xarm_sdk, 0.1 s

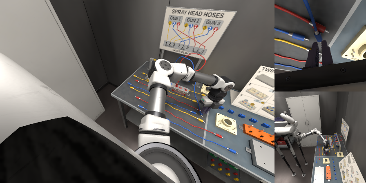R 740 -175 45, -15 -10 -98, 56 -83 -1, 9. Base. Camera 237 42 596, 56 36 -75, 53 -85 0
arm.set_servo_cartesian([739.9, -174.6, 45.2, -179.6, 10.3, 34.4])
arm.set_gripper_position(66)
base.move(0.0, 0.0, 0.0)

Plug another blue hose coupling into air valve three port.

arm.set_servo_cartesian([733.2, -177.6, 42.4, -180.0, 4.3, 36.4])
arm.set_gripper_position(72)
base.move(0.2, -0.3, 0.0)
